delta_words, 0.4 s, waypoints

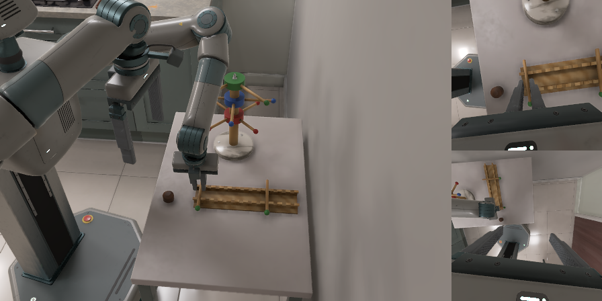R -170 599 673, 0 100 0, -30 0 -95, 128. L -84 1025 911, 2 97 24, 100 0 -8, 16. Base. Camera 1082, 0 69 72, 100 0 0

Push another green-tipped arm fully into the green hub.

R right 0 L right 1 down 30 tipaway 0 B500500500
